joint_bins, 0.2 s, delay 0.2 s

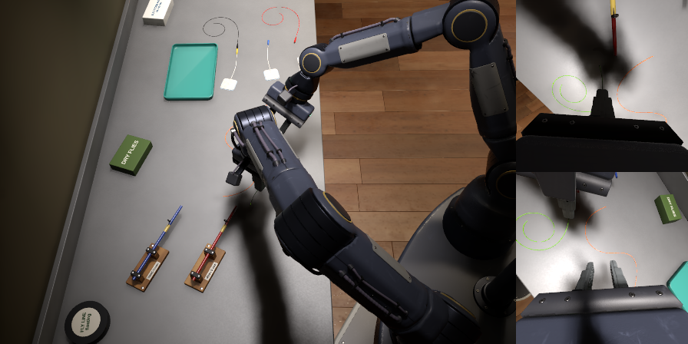R joints -9 38 2 86 12 39 82, 584 -44 77, 27 51 -82, 95 1 32, 30. L joints -8 44 18 80 -33 69 -56, 528 77 54, 0 0 -100, 100 -6 0, 0. Torso joints 447. Camera 165 536 1011, 34 -43 -84, -82 -57 -5

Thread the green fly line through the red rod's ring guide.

129 117 141 158 130 101 111 70 131 126 127 127 129 129 128 1 128
